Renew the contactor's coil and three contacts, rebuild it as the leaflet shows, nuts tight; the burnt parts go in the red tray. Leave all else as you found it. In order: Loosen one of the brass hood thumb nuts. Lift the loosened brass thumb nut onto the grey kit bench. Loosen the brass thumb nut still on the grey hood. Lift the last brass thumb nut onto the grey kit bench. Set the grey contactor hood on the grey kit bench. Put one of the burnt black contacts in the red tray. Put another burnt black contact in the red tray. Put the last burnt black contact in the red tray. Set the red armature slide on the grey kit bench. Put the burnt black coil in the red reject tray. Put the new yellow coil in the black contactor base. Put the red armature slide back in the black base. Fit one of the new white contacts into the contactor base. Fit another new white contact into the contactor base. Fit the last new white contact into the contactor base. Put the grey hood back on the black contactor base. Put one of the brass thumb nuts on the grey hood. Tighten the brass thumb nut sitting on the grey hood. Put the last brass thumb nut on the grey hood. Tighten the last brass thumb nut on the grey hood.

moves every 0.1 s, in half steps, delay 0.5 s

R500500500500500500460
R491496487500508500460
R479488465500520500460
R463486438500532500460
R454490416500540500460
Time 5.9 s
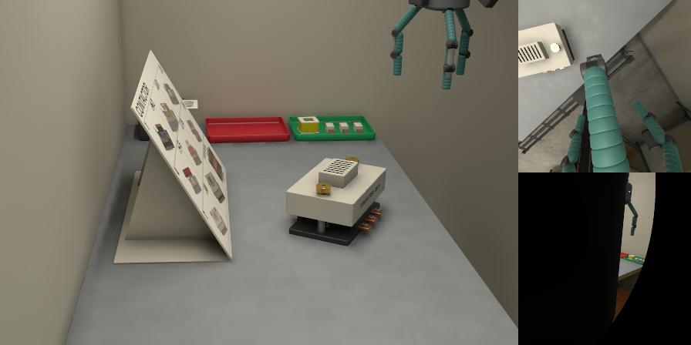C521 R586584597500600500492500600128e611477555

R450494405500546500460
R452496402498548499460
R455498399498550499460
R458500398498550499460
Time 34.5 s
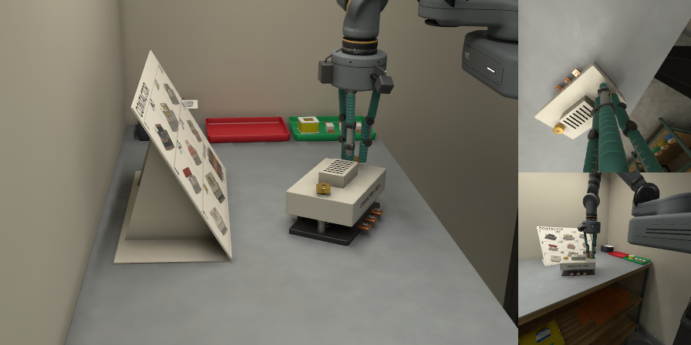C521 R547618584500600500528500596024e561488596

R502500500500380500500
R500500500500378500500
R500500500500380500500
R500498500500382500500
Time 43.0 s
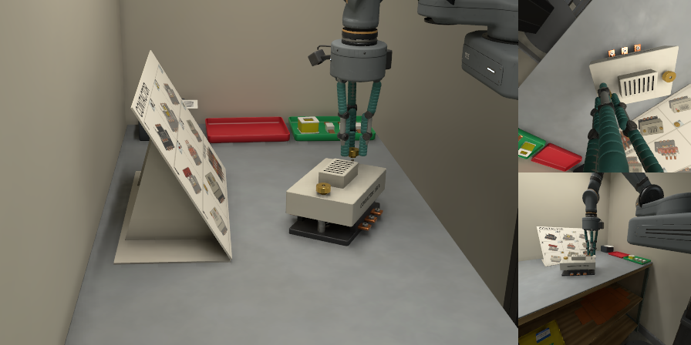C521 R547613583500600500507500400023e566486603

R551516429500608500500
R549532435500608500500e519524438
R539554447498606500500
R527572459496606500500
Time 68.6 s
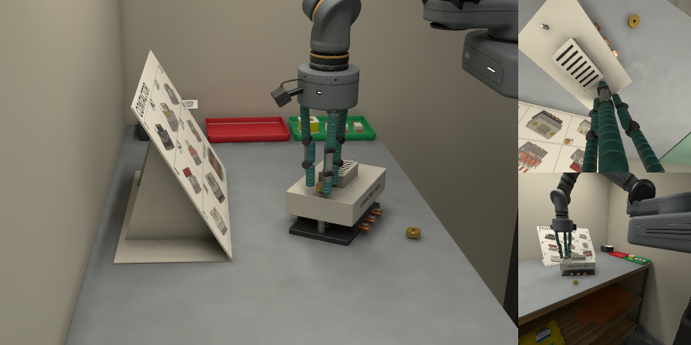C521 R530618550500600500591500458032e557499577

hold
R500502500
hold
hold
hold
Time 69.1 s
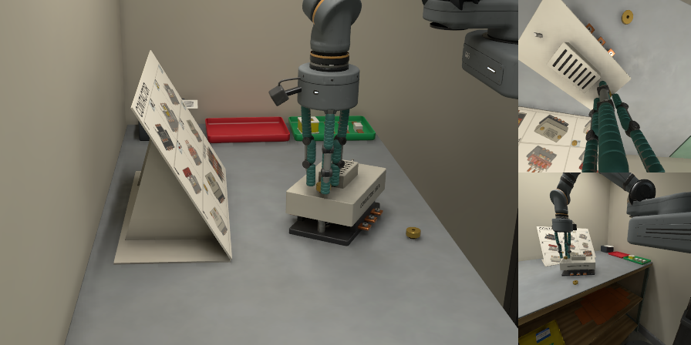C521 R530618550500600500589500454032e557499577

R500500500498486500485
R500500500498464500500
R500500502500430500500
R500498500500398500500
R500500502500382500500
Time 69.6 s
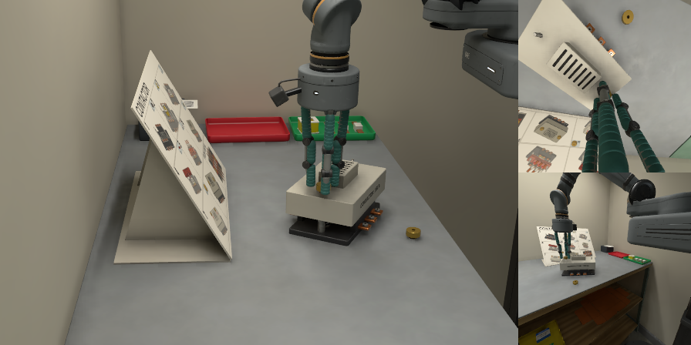C521 R530618550500600500589500454032e557499577

R500500502500380500500
R498500502500380500492
R498498502500380500500
R498498502500380500500
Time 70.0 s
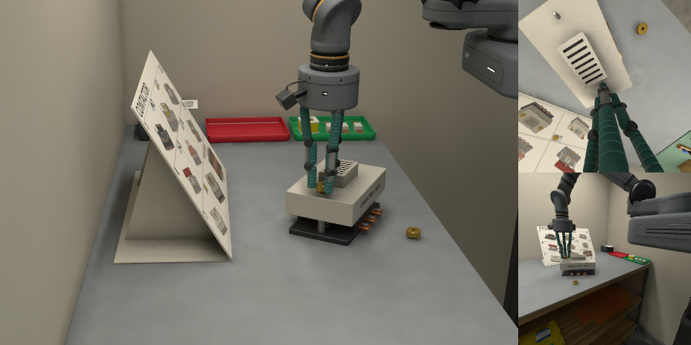C521 R530618549500600500600500490025e557499577

R498498502500382500500
R498498502500380500500
R498498500500382500500
R498498500500382500500
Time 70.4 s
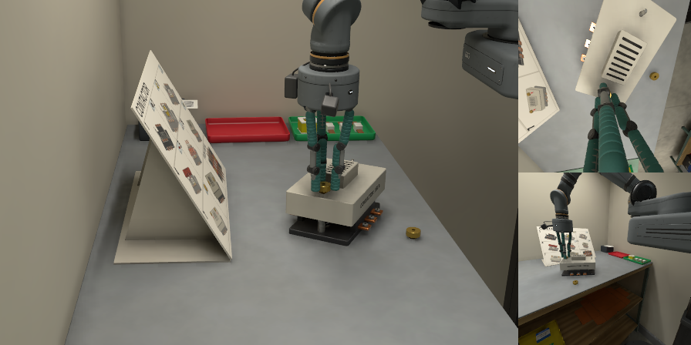C521 R530618550500600500569500572024e557500578

R498498500498380500500
R498498500498380500500
R498498500500380500500
R500498500500380502500
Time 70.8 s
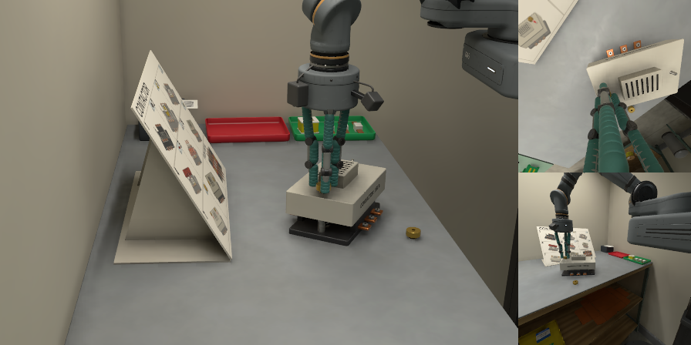C521 R530618550500600500487500599024e557500579

R500498500500380502500
R500498500500380500500
R500498500500380500500
R500498500500380500500
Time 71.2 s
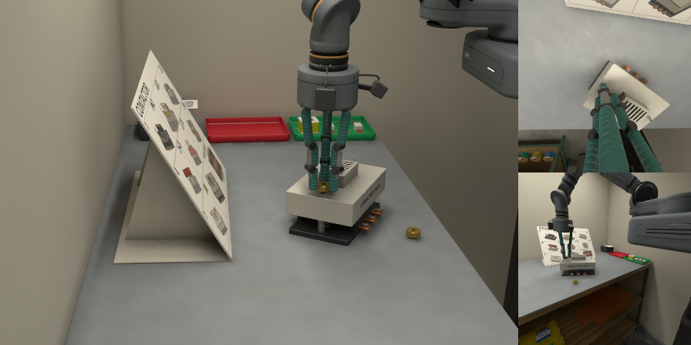C521 R530618550501600500415500552024e557501580

R500498500500380500500
R500498500500380500500
R502498500500380500500
R502498502498380500500
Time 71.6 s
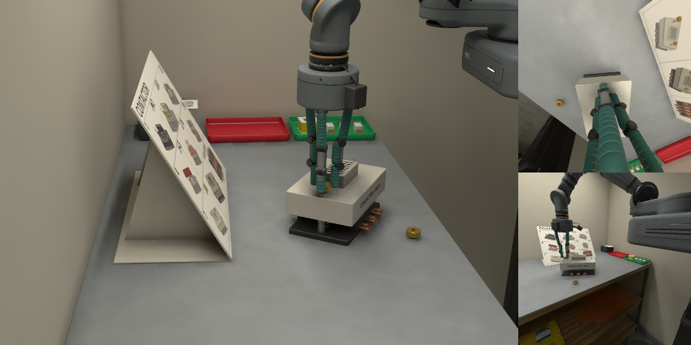C521 R530618550500600500406500467024e557501580

R500498502500388500500
R500498502500432500500
R500498502500476500500
hold
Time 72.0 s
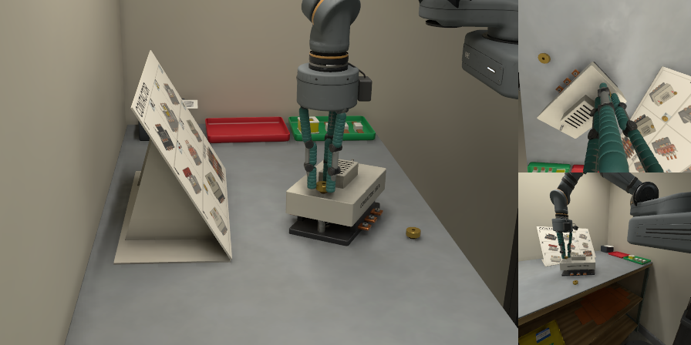C521 R530618550500600500468500405024e557502581

hold
R500498502500516500510
R500498502500536500508
R500498502500570500500
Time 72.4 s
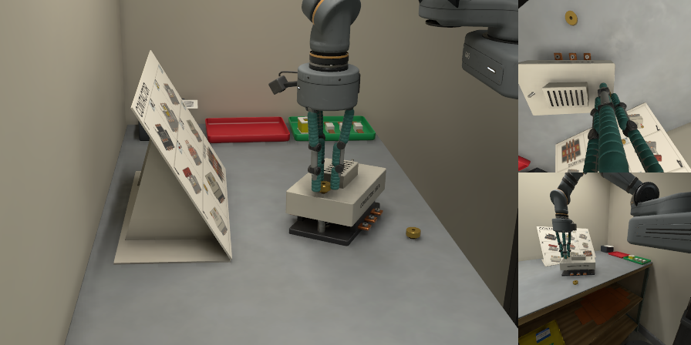C521 R530618549500600500531500405024e557502581

R500500500500600500500
R500502498500614500500
R500500498500616500500e500504500
R502500500500618500500
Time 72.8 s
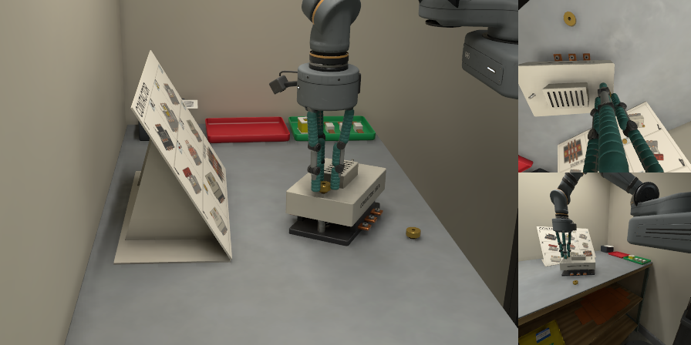C521 R530618550500600500524500403026e557502581

R500500502500618500500
R500500500500618500500
R500500498500618498500
R500500500500616498500
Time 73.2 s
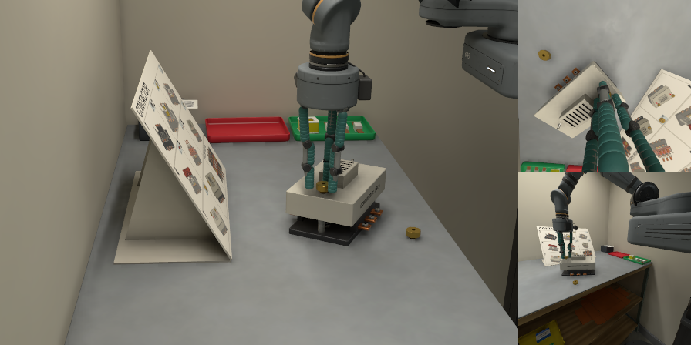C521 R530618550500600500453500412032e557501581

R500500502500618500500
R500500500500618500500
R502500500500618500500
R500500500500618500500
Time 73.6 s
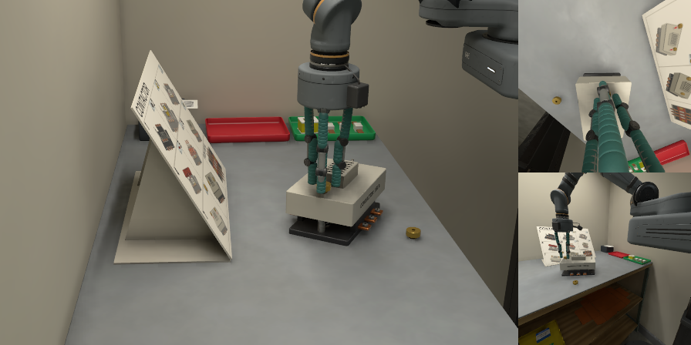C521 R530618550500600500402500481032e557501581

R500500500500616500500
R500500500500616500500
R500500500500616500500
R498500500500616500500e500502504
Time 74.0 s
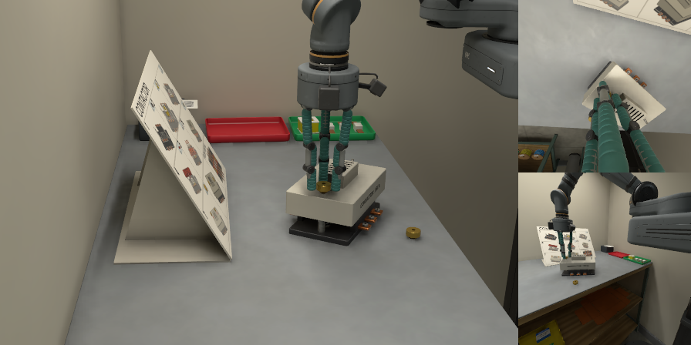C521 R530618550500600500423500564032e557501580

R500500500500618500500
R500500500500618500500
R500500500500618500500
R500500498500618500500
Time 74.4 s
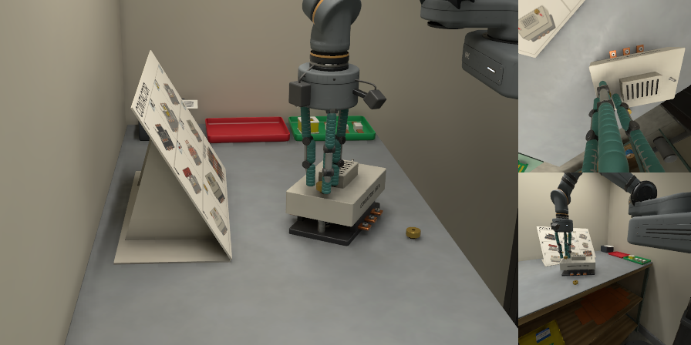C521 R530618550500600500499500600032e557500579

R500500500500618500500
R500500502500616500500
R500500500500608500500
R500500498500568500500
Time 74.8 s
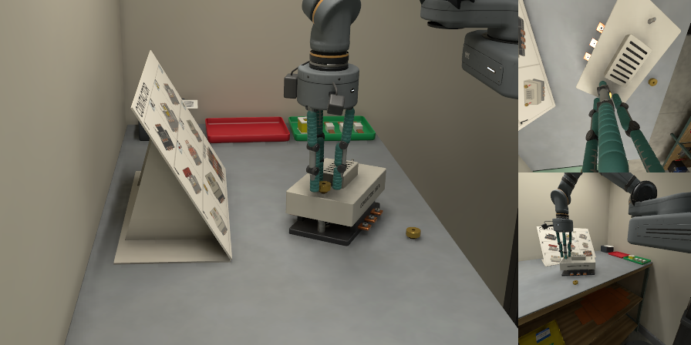C521 R530618550500600500577500564032e557500579

hold
hold
R500500502500500500500
hold
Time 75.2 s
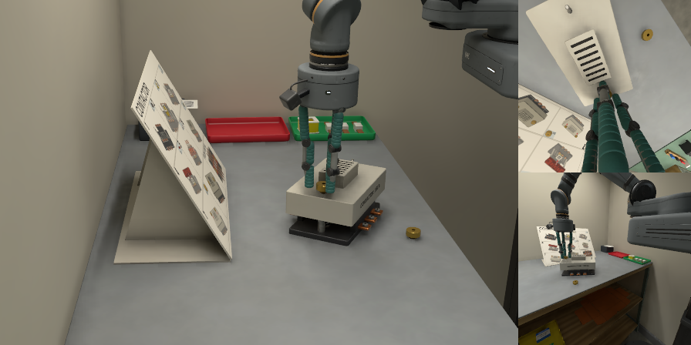C521 R530618550500600500599500483032e557499578

R500500500500498500485
R500500500502484500500
R500500500502464500500
R502500500500430500500
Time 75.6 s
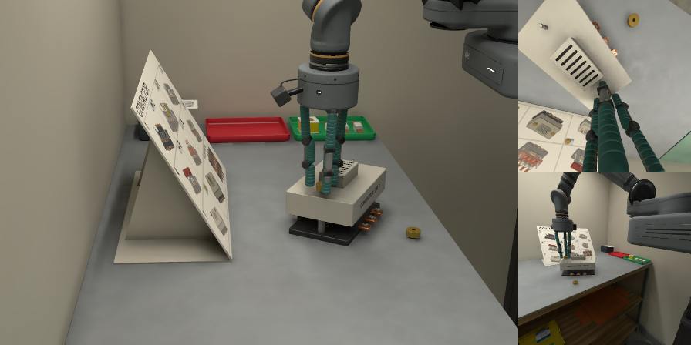C521 R530618550500600500593500463032e557499577

R498500500498400500500
R498500500500386500500
R498500500500382500492
R500500500500382500500
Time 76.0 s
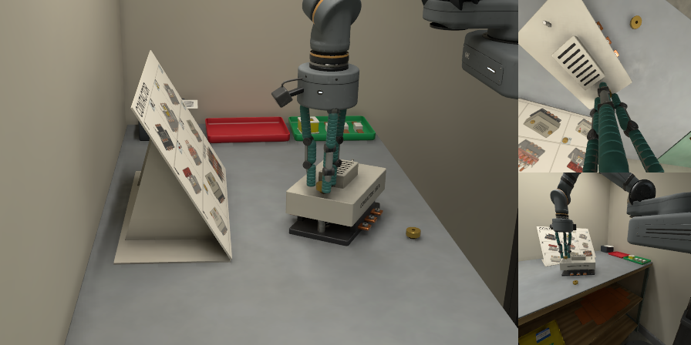C521 R530618550500600500596500471025e557499577

R500500500500382500500
R500500500500382500500
R500500500500384500500
R500500500500382500500
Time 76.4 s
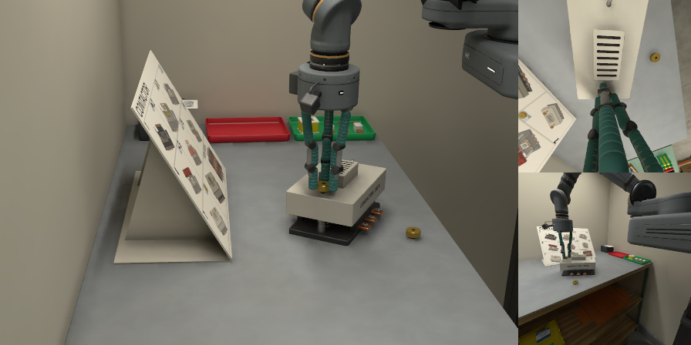C521 R530618550500600500591500542024e557499578

R500500500500384500500
R500500500500384500500
R500500500500382500500
R500500500500382500500
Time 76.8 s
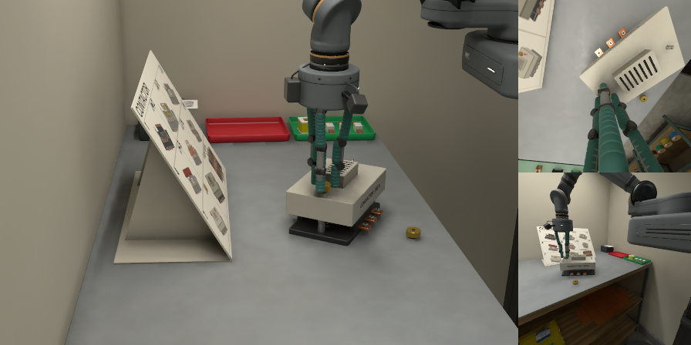C521 R530618550500600500524500597024e557500579

R500500500500382500500
R500500500500382500500
R500500500500384500500
R500500500500384500500
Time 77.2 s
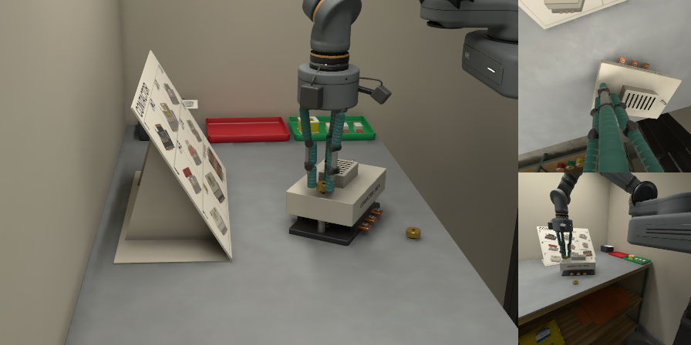C521 R530618550500600500441500581024e557500579

R500500502500382500500
R500500502500382500500
R500500502500382500500
R500500502500384500500
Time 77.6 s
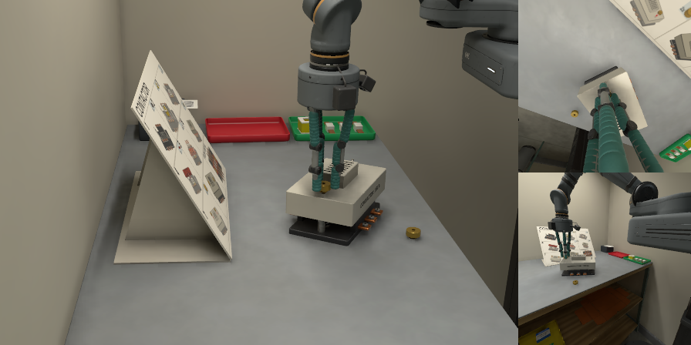C521 R530618550500600500400500506024e557501580

R500500500500384500500
R500500500500382500500
R500500500500390500500
R500496500500432500500
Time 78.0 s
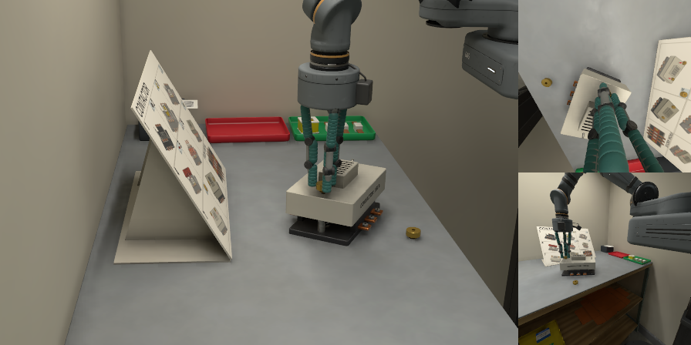C521 R530618549500600500432500427024e557501581

R500490500500476500500
hold
hold
hold
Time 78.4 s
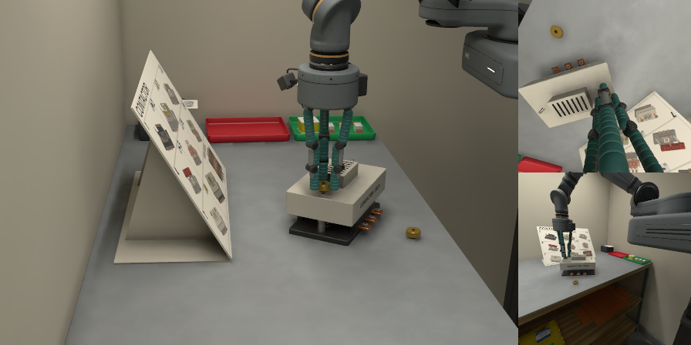C521 R530618550500600500512500401024e557501581

R500484500500504500500
R500466496500514500500
R500452482500540500500
R501454460500566500500
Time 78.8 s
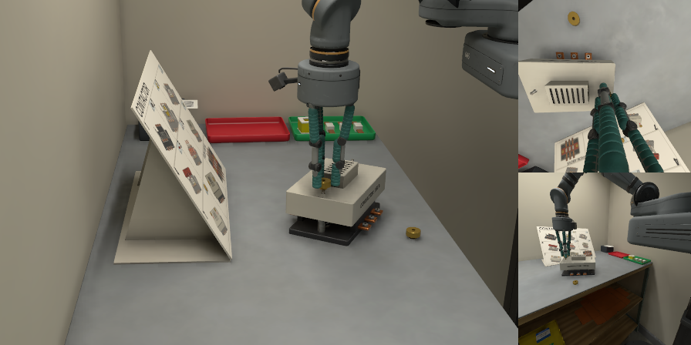C521 R530616550500600500532500405024e557501582

R501476428502586500500
R502508410502598500500
R500550420500600500500e493556436
R499584446500600502500e489568448
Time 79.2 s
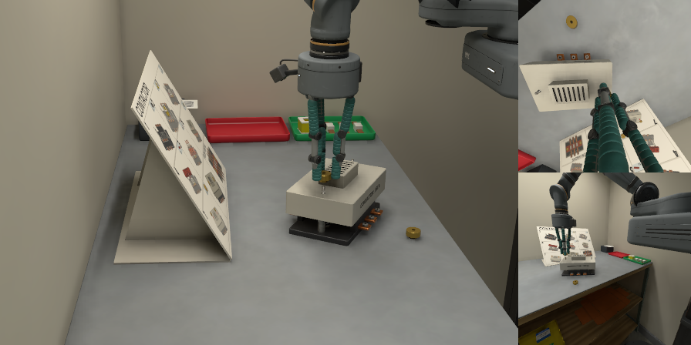C521 R530612549500600500523500403024e558499583

R497600470498600502500
R500598484496596502500
R500586490498582502500
R500572496498562502500
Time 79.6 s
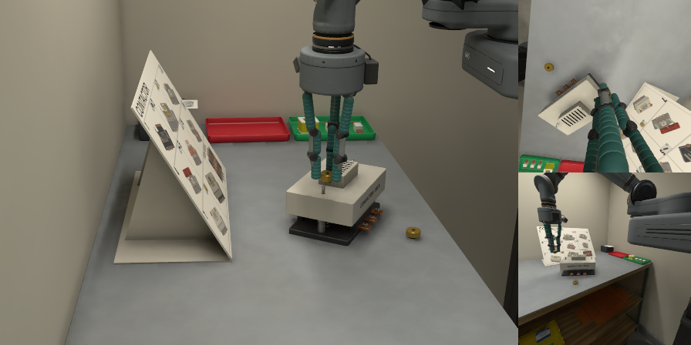C521 R530609533501600501459501409024e560500574

R498552500498536500500
R498534502
R500516500
R502506500
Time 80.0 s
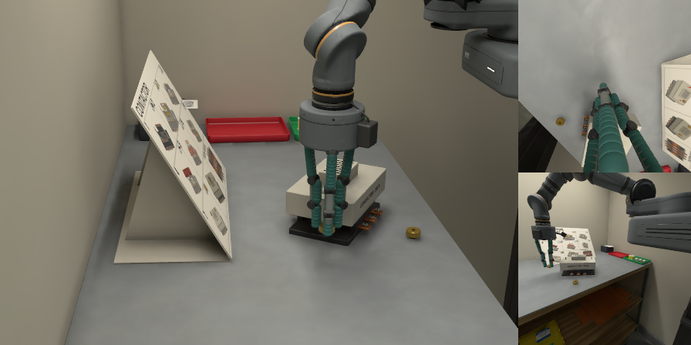C521 R530630527500600501409501459024e557515563

hold
hold
R500506500500500500512
hold
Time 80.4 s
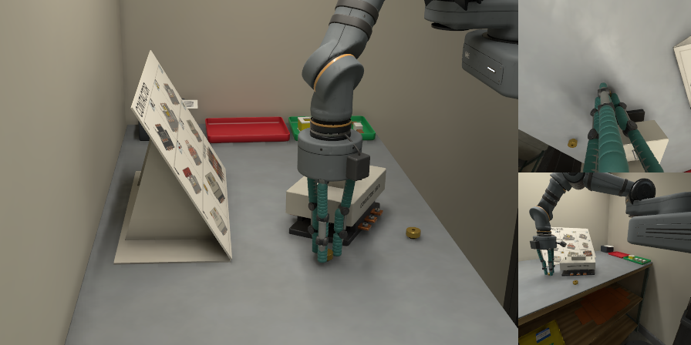C521 R530639527500600500402500481024e555524561

hold
hold
hold
hold
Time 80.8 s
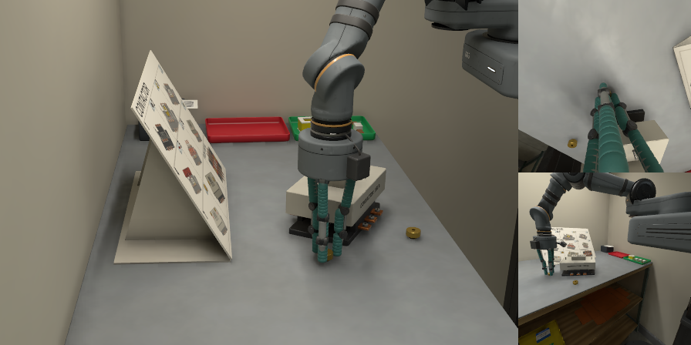C521 R530639527500600500402500481023e555524561

R500490500
R500472500
R502468500
R502482502
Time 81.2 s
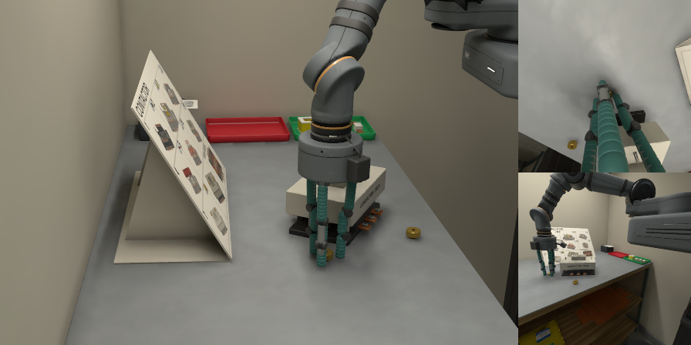C521 R530640527500600500402500481036e555524561

R500496500
hold
hold
hold
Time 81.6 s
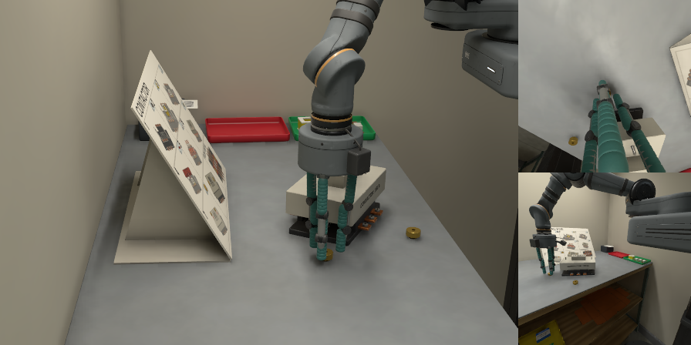C521 R530636527500600500402500481036e555522561

R500480500500500500540
R500458500500500500540
R500432500500500500540
R502414502500500500540
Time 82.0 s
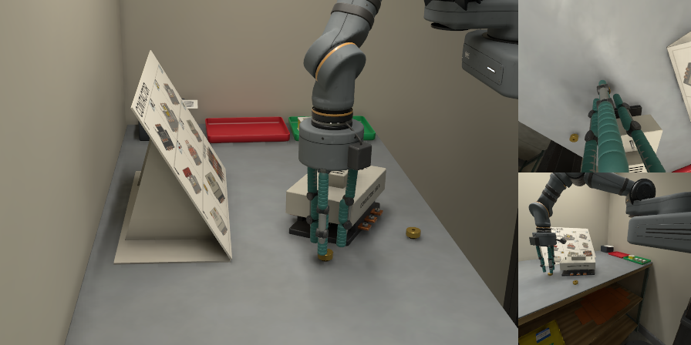C521 R530635527500600500402500481036e556520562

R502402504500506500500
R504406512502520500500
R509434540502554498500
R517464570502586498500
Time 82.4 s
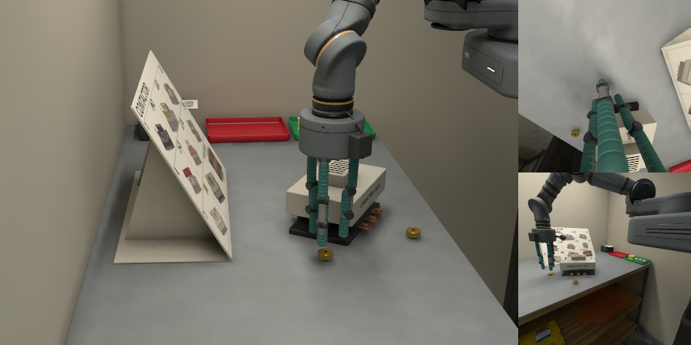C521 R530629527500600500402500481046e556517563

R520484586502602498500
R522492588500604500500
R524498588500604500500
R524502586502604498500
